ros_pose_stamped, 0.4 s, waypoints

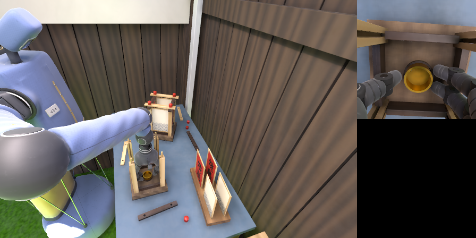R 618 -205 840, 0 0 -100, -96 -29 0, 49, tips 0 -36 177, 15 36 178, -15 36 179. Base. Camera 735 -776 1626, 4 80 -60, 100 -1 5
pose: {position: {x: 0.6182, y: -0.2054, z: 0.8396}, orientation: {x: 0.804, y: -0.595, z: 0.000, w: 0.001}}
gripper: {position: 0.0494}
thumb: {thumb_x: 0.0000, thumb_y: -0.0360, thumb_z: 0.1768}
index: {index_x: 0.0152, index_y: 0.0362, index_z: 0.1780}
middle: {middle_x: -0.0152, middle_y: 0.0356, middle_z: 0.1785}
base: {forward: 0.0000, left: 0.0000, turn_left: 0.000}

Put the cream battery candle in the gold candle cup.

pose: {position: {x: 0.6177, y: -0.2052, z: 0.8501}, orientation: {x: 0.804, y: -0.595, z: 0.000, w: 0.001}}
gripper: {position: 0.0524}
thumb: {thumb_x: 0.0000, thumb_y: -0.0378, thumb_z: 0.1768}
index: {index_x: 0.0152, index_y: 0.0370, index_z: 0.1779}
middle: {middle_x: -0.0152, middle_y: 0.0363, middle_z: 0.1784}
base: {forward: 0.0000, left: 0.0001, turn_left: 0.001}
